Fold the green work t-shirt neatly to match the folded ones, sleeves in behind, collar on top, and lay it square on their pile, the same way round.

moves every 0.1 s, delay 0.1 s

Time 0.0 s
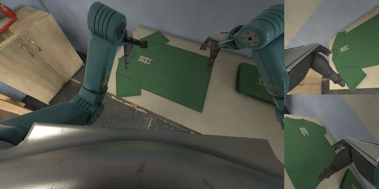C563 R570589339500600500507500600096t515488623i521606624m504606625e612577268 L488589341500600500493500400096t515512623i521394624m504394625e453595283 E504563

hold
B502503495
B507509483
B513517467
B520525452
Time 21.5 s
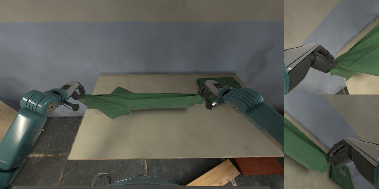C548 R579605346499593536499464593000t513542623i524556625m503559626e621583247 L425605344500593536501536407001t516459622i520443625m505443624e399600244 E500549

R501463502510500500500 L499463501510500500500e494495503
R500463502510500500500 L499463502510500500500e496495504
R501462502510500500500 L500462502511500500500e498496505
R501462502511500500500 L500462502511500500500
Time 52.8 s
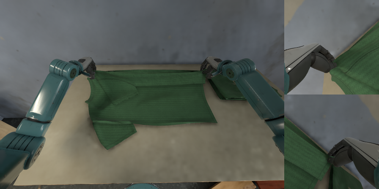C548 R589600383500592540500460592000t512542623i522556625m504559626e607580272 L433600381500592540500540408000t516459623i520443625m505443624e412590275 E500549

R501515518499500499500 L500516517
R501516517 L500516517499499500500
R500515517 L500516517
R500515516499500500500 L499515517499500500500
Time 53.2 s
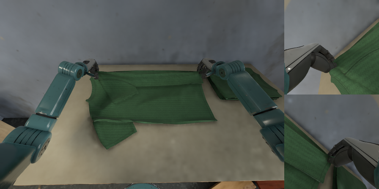C548 R589606389500592539500461592000t512542623i522556625m504559626e603580277 L433606388500592539501539408000t516459623i520443625m505443624e415589278 E500549

R500515515 L499515516
R500515515 L499514515499500500500
R501514514499500500500 L500514513
R501513513 L500514512499500500500
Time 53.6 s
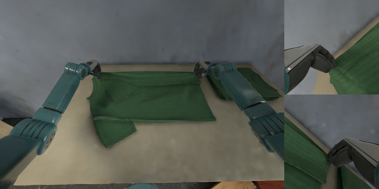C548 R589613396500593538500462593000t512542623i522556625m504559626e596577284 L433613395500593537500537407000t516459623i520443625m505443624e420585284 E500549

R500513512499500500500 L500513512
R500513511499500500500 L500513511499500500500
R501512511498500500500 L499512510498500501500
R501511510 L500511509
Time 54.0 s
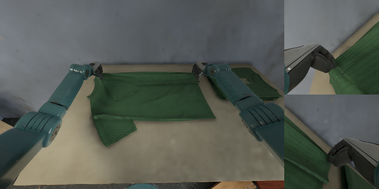C548 R589619401500593536500464593000t512542623i522556625m504559626e589573290 L433619400500594535500535406000t516459623i520443625m505443624e424581288 E500549

R500509509499500500500 L500509508499500500500
R500508506499500500500 L500508507499500500500
R500505503 L500504505499500500500
hold
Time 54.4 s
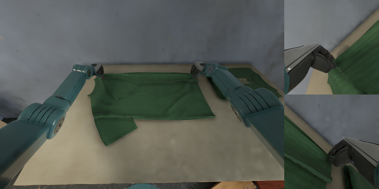C548 R589622404499594535500465594000t512542623i522556625m504559626e580566297 L433622403500594534500534406000t516459623i520443625m505443624e428577292 E500549

hold
hold
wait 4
R501500500 Lt503473487i499519492m499509496
R501499500t505522490i498484493m500489494e501501500 Lt502480491i500514494m499507497
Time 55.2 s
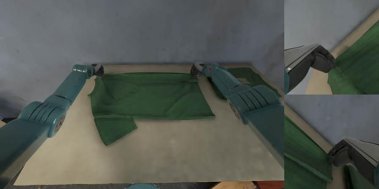C548 R589622404500594535500465594000t512542623i522556625m504559626e580565297 L433622403500594534500534406000t516459623i520443625m505443624e428577292 E500549

Rt503504498i499496498m500496497e502502499 Lt502483494i501512496m500506498
Rt503493501i500503500m500501499 L499499500t502489496i502509497m500503499
R500499500t503492502 Lt500501500i501501500m500499500
Rt502490501i500506500m500505500 L500498500t499509501i501495500m500496500
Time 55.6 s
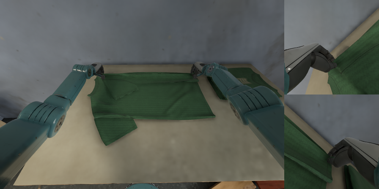C548 R589622404500594535500465594005t515538623i521558625m504559625e581566296 L433622403500594534500534406001t516459623i520443625m504442625e427577292 E500549

R500499500t501494501m500504500 Lt499510501i501494500m500496500
Rt500497500i500503500m500502500 Lt499509501i500494500m500496500
Lt500504500i500498500m500499500
Rt499501500 Lt500501500
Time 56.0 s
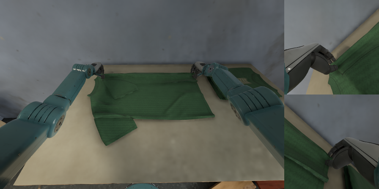C548 R589621404500594534500466594017t516531624i521563625m504563625e581566296 L433621403500594534500534406017t515469624i521437625m504438625e427577292 E500549

Rt500498500i500502500m500502500 Lt500502500i500498500m500498500
R499499500
Rt500496500i500503500m500504500 L500499500t500503500i500496500m500496500
R500499500t500496500i500503500m500504500 Lt500503500m500496500
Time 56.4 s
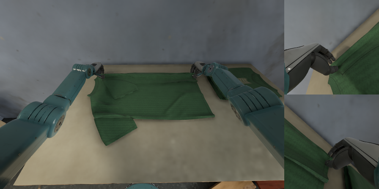C548 R589621404500594534500466594021t515529624i521565625m504565625e581566296 L433621403500594534500534406021t515471624i521435625m504435625e427577292 E500549

L500499500
hold
Rt500497500i500503500m500503500 Lt500504500i500497500m500497500
R500499500 L500499500
hold
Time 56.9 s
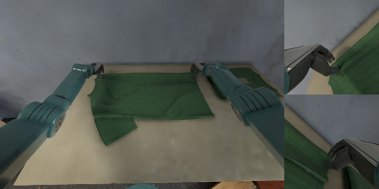C548 R589621404500594535500465594028t515525624i521568625m504569625e582566296 L433621403500594534500534406028t515475624i521432625m504431625e427577292 E500549

hold
Rt500497500i500503500m500503500 Lt501503500i500497500m500497500
R500499500 L500499500
Rt500497500i500503500 Lt500504500i500497500m500497500
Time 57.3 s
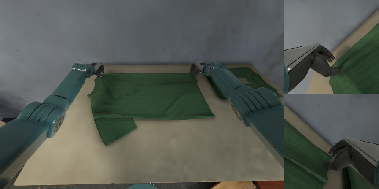C548 R589620404500594535500465594035t515522624i521571625m504572625e582567296 L433620403500594534500534406034t515478624i521428625m504428625e427577292 E500549

R501499500t500496500i500504500m500503500 L500499500t500504500i500496500m500497500
R500499500 L500499500
R500499500
R500498500m500501500 L500498499m500499500
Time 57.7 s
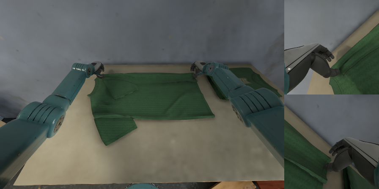C548 R589620404500594535500465594041t515519624i521575625m504575625e582567296 L433620403500594534500534406041t515481624i521425625m504425625e427577292 E500549

R500493500499501500500m500501500 L500492499
R500487499t500499500i500501500m500501500 L499485499499500500500t500502500i500499500m500499500
R500483498499500500500 L499481499
R500482497498499500500t500498500i500501500m500501500 L500479498498500500500i500499500m500498500
